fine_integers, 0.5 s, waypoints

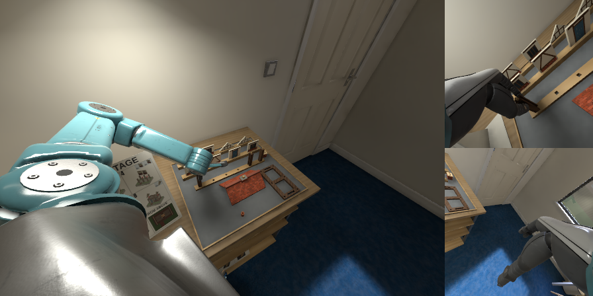R 429 -200 308, 0 0 -100, 100 0 0, 96, tips 15 -12 123, 21 106 124, 4 106 125. L 341 418 90, 0 0 -100, -33 -94 0, 5, tips 16 -32 124, 16 -61 125, 6 -44 74. Base. Head 43 41. Camera 108 57 618, 55 51 -66, 68 -73 0
42860,-19977,30845,-22214,-22213,0,9600,1501,-1200,12308,2122,10562,12425,403,10632,12533,34076,41775,8964,-30941,5309,6,507,1557,-3197,12445,1571,-6053,12537,643,-4356,7394,0,0,0,7513,7225

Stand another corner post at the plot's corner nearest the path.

42859,-19976,30845,-22217,-22212,-1,9600,1500,-1198,12309,2123,10560,12426,403,10630,12534,34079,41775,9021,-30940,5310,6,0,1619,-4507,12006,1760,-4841,12099,642,-4357,7095,-1,1,0,7492,7223
